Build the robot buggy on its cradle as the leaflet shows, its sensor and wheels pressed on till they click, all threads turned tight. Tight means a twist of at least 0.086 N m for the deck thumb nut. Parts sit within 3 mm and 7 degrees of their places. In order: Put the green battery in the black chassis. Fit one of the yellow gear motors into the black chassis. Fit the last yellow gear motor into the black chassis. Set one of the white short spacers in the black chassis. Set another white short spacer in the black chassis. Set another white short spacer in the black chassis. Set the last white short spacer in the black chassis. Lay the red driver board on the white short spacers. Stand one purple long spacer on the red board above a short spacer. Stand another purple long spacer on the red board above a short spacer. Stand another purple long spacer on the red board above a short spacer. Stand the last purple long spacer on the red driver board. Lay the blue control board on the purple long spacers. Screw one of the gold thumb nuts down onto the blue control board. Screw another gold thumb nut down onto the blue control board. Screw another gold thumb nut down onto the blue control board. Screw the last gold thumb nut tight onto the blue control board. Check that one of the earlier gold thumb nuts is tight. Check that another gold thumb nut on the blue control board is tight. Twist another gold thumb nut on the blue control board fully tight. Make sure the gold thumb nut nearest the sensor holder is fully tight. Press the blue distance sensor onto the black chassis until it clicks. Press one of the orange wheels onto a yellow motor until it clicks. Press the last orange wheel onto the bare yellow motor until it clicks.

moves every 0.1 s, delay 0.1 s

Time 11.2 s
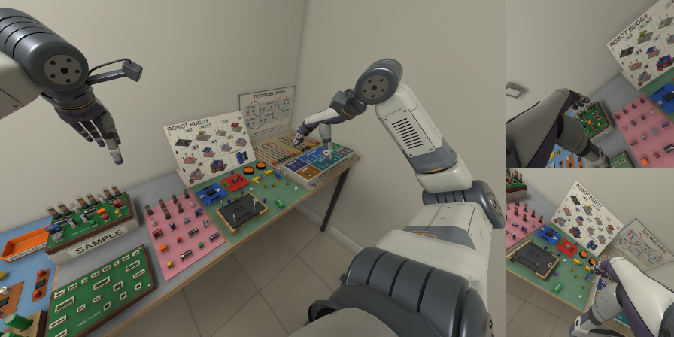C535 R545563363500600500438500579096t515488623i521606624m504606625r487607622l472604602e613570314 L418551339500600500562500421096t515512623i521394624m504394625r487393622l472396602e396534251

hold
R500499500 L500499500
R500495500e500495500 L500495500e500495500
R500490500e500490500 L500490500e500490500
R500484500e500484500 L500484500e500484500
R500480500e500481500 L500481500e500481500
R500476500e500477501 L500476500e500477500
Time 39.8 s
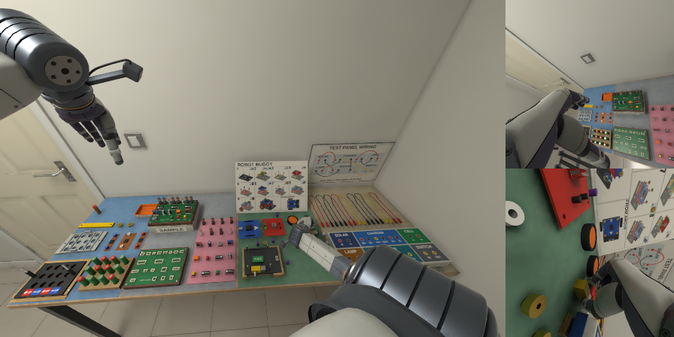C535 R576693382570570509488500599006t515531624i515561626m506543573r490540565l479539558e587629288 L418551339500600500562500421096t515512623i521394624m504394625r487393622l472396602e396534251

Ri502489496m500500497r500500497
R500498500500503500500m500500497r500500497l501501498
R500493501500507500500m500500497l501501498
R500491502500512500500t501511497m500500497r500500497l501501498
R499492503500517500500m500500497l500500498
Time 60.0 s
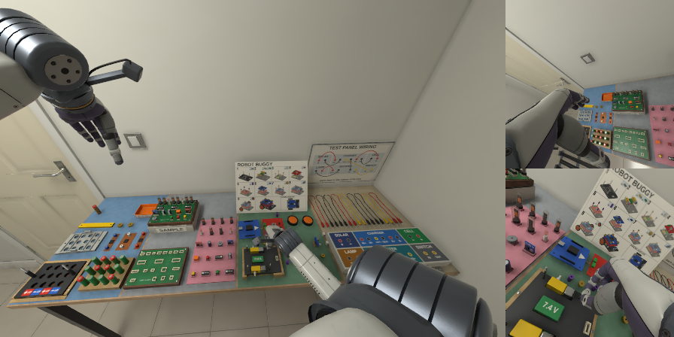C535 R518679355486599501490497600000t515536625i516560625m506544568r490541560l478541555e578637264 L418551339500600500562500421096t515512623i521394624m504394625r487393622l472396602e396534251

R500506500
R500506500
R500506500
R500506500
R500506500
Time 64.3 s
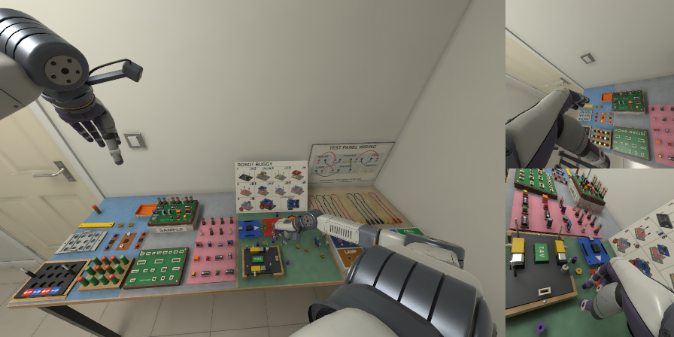C535 R534685365493599489415500553011t515529625i515565626m506544574r490540566l478539559e607603304 L418551339500600500562500421096t515512623i521394624m504394625r487393622l472396602e396534251

R509505506499481500500
R507506505500483500500
R505506503500487500500
R502505501500492500500
hold
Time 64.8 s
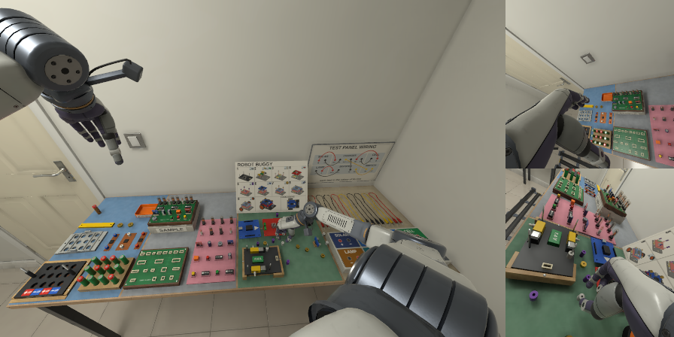C535 R538688367496599487404500527011t515529625i515565626m506544574r490540566l478539559e602607307 L418551339500600500562500421096t515512623i521394624m504394625r487393622l472396602e396534251

hold
hold
R500506500
R499512499499501500500
R499515499
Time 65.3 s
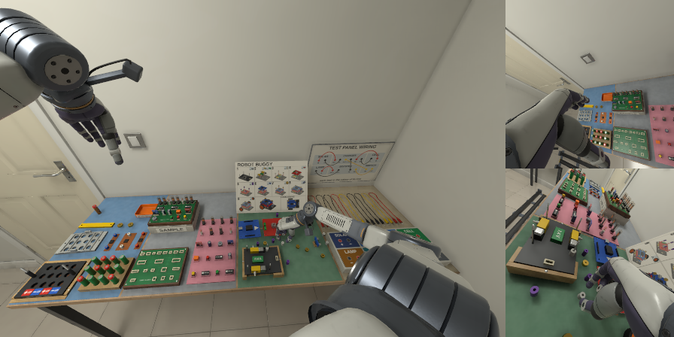C535 R538690367496599486403500526011t515529625i515565626m506544574r490540566l478539559e600609307 L418551339500600500562500421096t515512623i521394624m504394625r487393622l472396602e396534251

R500514500t500506500i500494500
R500510501
R500505500t500506500i501494500
R500502500t500506500i501494500
Rt500502499i500497499
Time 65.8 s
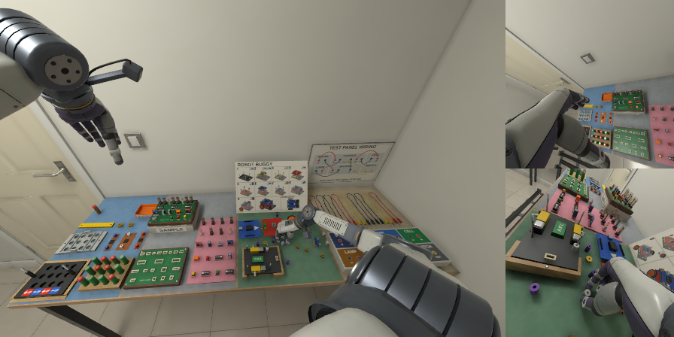C535 R538694367496599486404500526002t515534625i516559626m506544574r490540566l478539559e598611306 L418551339500600500562500421096t515512623i521394624m504394625r487393622l472396602e396534251

Rt501505498i501494498m500500498r500500498l501500499
Rm500500497r500500497l501500497
Rt501508498i501493498m500500497
Rm500500497r500500497l500500497
hold
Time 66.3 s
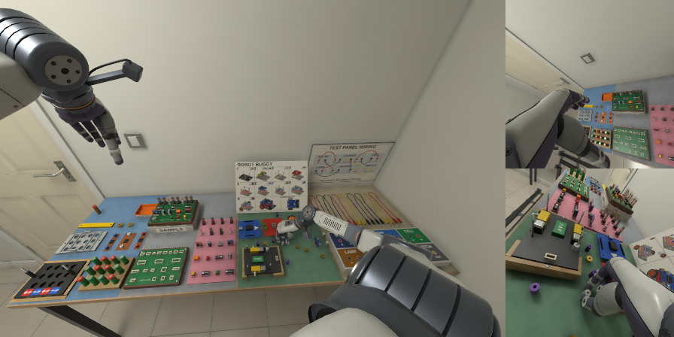C535 R538694367496599486404500526001t515535625i516558626m506544571r490540563l479539556e598611306 L418551339500600500562500421096t515512623i521394624m504394625r487393622l472396602e396534251

R500492500500501500500m500500497r500500497l500501498
R500479500500504500500
R500464499501508500500
R498454497500511500500m500500499r499501499
R490454491500513500500
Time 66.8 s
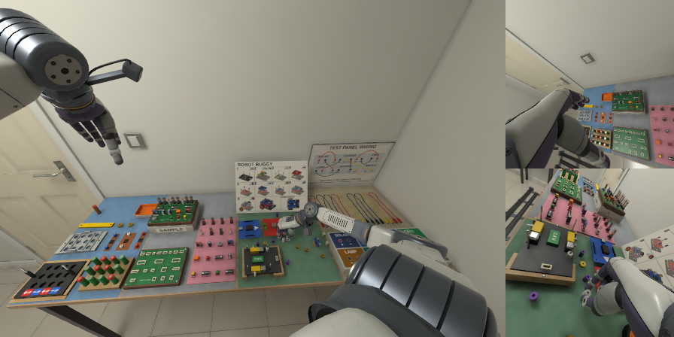C535 R538682367495599487407500536001t515535625i516558626m506544568r490540560l479540554e606602306 L418551339500600500562500421096t515512623i521394624m504394625r487393622l472396602e396534251

R480464484500516500500
R471478475500518500500
R465489470500518501500
R461496467500518502500e497529477
R461498467500519502500e487554461
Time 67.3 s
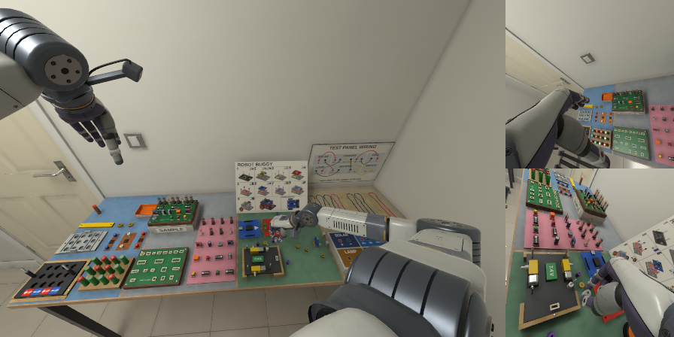C535 R523671354491599490421500561001t515535625i516558626m506544568r490541560l479540554e612596302 L418551339500600500562500421096t515512623i521394624m504394625r487393622l472396602e396534251

R460498466501520501500
R460498467501520500500
R460499468501520500500
R463501470501519500500
R469504474500516500500
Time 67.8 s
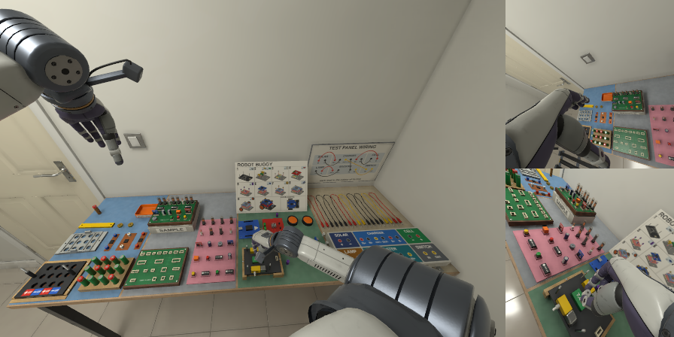C535 R503670337487599494447498585001t515535625i516558626m506544568r490541560l479540554e595626279 L418552339500600500562500421096t515512623i521394624m504394625r487393622l472396602e396534251

R478506482500512500500
R488507490500507500500
R496505497501503500500
hold
hold
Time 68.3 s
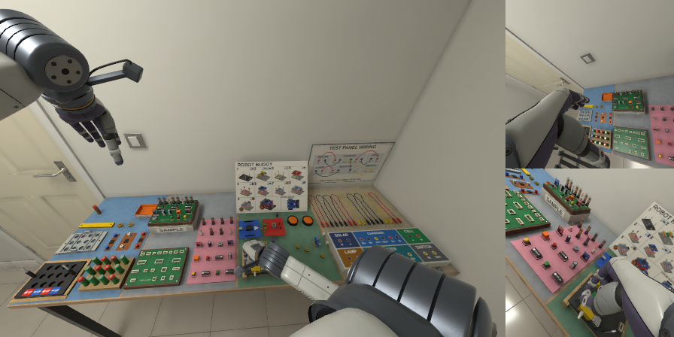C535 R496673332486599497458497591001t515535625i516558626m506544568r490541560l479540554e586633270 L418552339500600500562500421096t515512623i521394624m504394625r487393622l472396602e396534251

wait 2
R500501501
R499502501499500500500
R499503501
R499503501
R500503500
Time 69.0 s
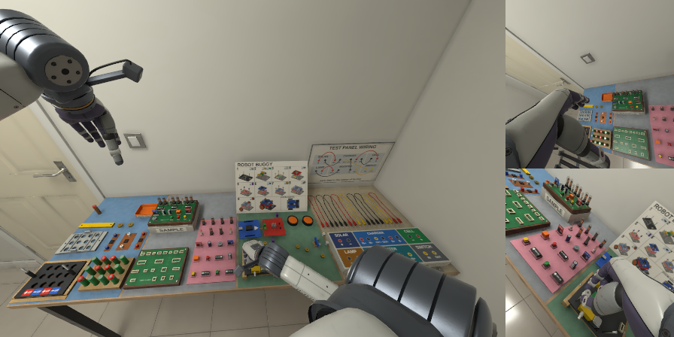C535 R496674332486599496458498591001t515535625i516558626m506544568r490541560l479540554e585633270 L418552339500600500562500421096t515512623i521394624m504394625r487393622l472396602e396534251

R500503500
R500505500
R500506500
R500506500
R500505500
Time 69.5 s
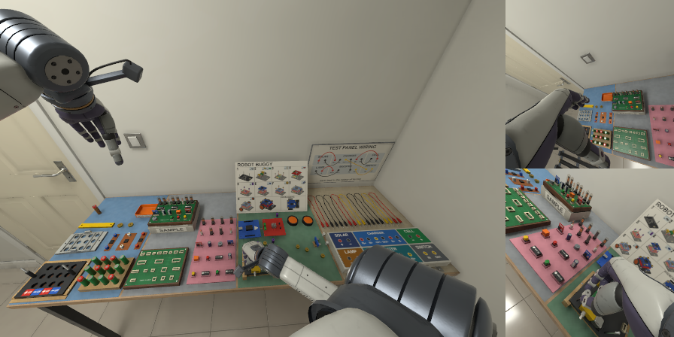C535 R496676332486599496458498591001t515535625i516558626m506544568r490541560l479540554e585634270 L418552339500600500562500421096t515512623i521394624m504394625r487393622l472396602e396534251

R500505500
R500506500
R500507500
R500506500
R500506500
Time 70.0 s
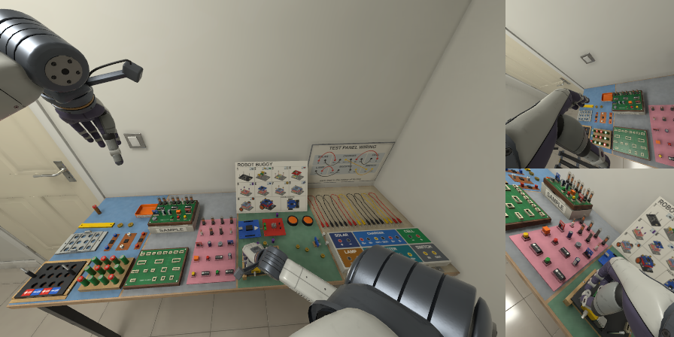C535 R496679332486599496458498591001t515535625i516558626m506544568r490541560l479540554e585634269 L418552339500600500562500421096t515512623i521394624m504394625r487393622l472396602e396534251

R500506500
R501506500
R500506500
R500506500
R500506500
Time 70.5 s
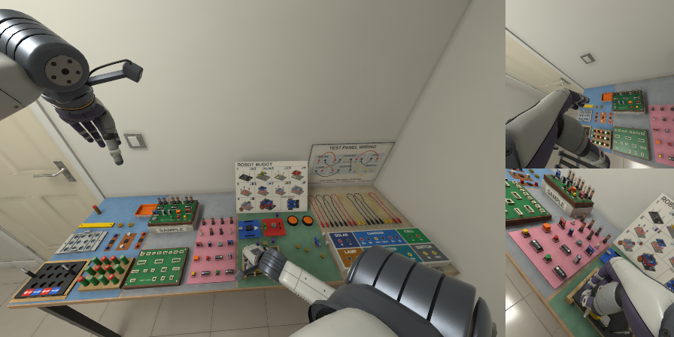C535 R496682332486599496458498591001t515535625i516558626m506544568r490541560l479540554e585634268 L418552339500600500562500421096t515512623i521394624m504394625r487393622l472396602e396534251

R500506500
R500506500
R500505500
R500505500
R500505500
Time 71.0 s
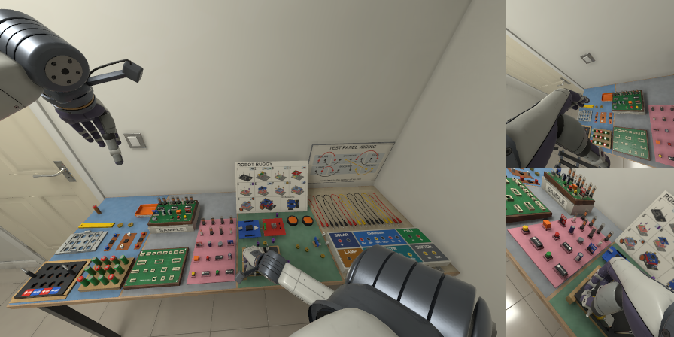C535 R496685332486599496458498591001t515535625i516558626m506544568r490541560l479540554e584634268 L418552339500600500562500421096t515512623i521394624m504394625r487393622l472396602e396534251

R500504500
R500503500
R500502500t501505499i501495499
Rt500502500i500498500
Rt500499500i500501500
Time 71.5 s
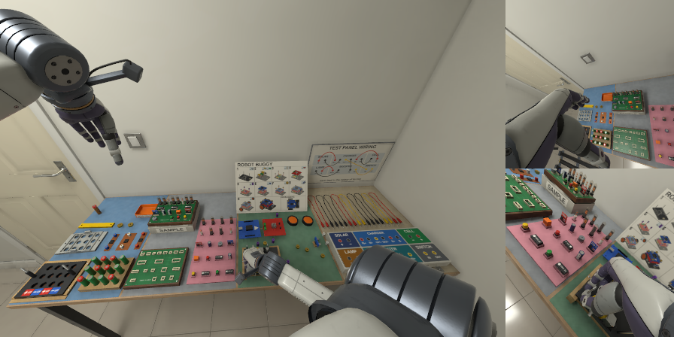C535 R496687332486599496458498591002t515535625i516558626m506544568r490541560l479540554e584634268 L418552339500600500562500421096t515512623i521394624m504394625r487393622l472396602e396534251

Rt500497500i500503500
Rt500495499i499505499
Rt500495499i499505499m500500502r500500502l500500502
Rt500497500r500500503
Rt500499500i500501500m500500502r500501503
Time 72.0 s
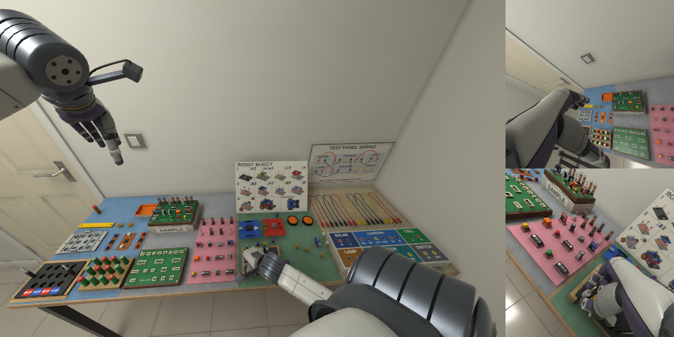C535 R496687332486599496458498591009t515529624i515563625m507544569r490541561l478540555e584634268 L418552339500600500562500421096t515512623i521394624m504394625r487393622l472396602e396534251

Rm500500502r500500502l500500502
Rt500501500m500500502r500500502
Rm500500502
Rm500500502r500500502l500500501
Rm500500502
Rm500500502r500499501
R500493500500501499500l501499501
R501479501500502497500e500500505
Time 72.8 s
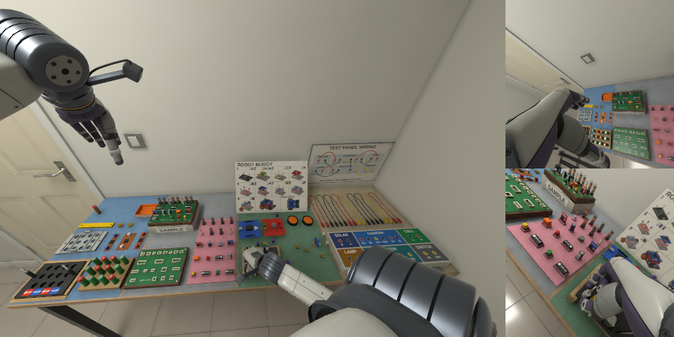C535 R496686332486599496458498591009t515530624i515564625m507544573r490540566l478540558e584634268 L418552339500600500562500421096t515512623i521394624m504394625r487393622l472396602e396534251

R507470504500504495500t500499500i500501500e501500507
R518469509500506493500e504498508
R531477515500508491500e507496508
R542490521501509490500e513493507
R549502525501510490500e516491506
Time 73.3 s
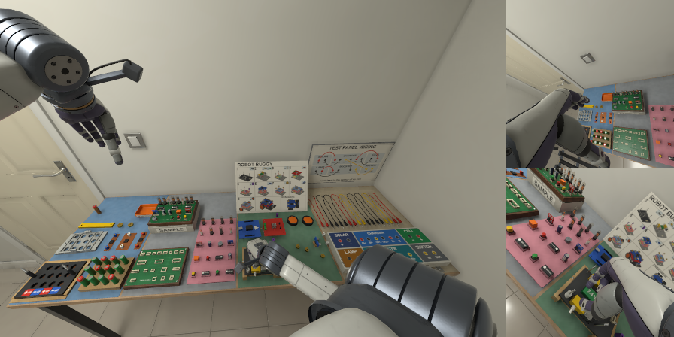C535 R506674337497600497467502594011t515529624i515565625m507544574r490540566l479539559e587633271 L418551339500600500562500421096t515512623i521394624m504394625r487393622l472396602e396534251

R552507526500510490500e516490506
R552507526500510489500e514490506
R551507526501510489500e512491507
R550507526501510489500e511491507
R551508526501510489500
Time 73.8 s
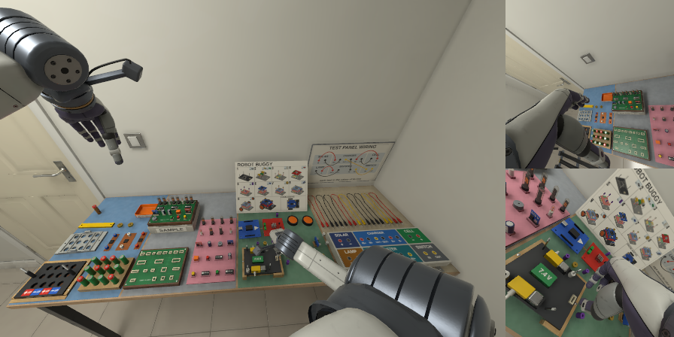C535 R532677351515599497485505599011t515529624i515565625m507544574r490540566l479539559e594628275 L418551339500600500562500421096t515512623i521394624m504394625r487393622l472396602e396534251

R551508526501509489500
R551508526501509490500
R551507526501510490500
R550507526500510490500e505494514
R550507526500510489500
